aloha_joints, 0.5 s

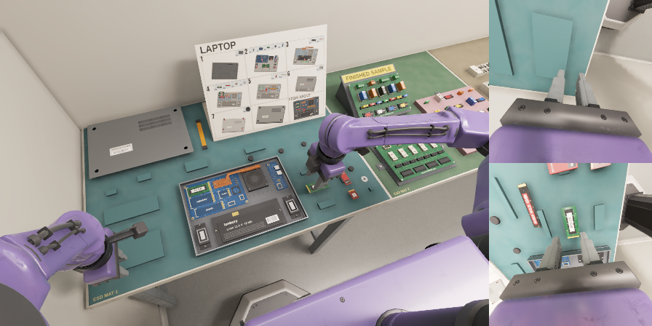R joints 97 54 80 125 -59 -101 12, 400 -154 60, 1 1 -100, -100 -1 -1, 37. L joints 170 13 -27 135 -4 -36 81, 329 390 73, 0 0 -100, -100 0 0, 25. Torso joints 720. Base. Camera 123 174 712, 50 -19 -84, -33 -95 2
[2.967, 0.222, -0.473, 2.358, -0.071, -0.620, 1.417, 0.26, 1.687, 0.935, 1.403, 2.190, -1.022, -1.754, 0.208, 0.39, 0.720, 0.000, 0.000, 0.000]

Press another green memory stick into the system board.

[2.962, 0.221, -0.472, 2.360, -0.073, -0.611, 1.416, 0.26, 1.641, 1.002, 1.376, 2.216, -1.097, -1.725, 0.160, 0.39, 0.722, 0.000, 0.000, 0.000]
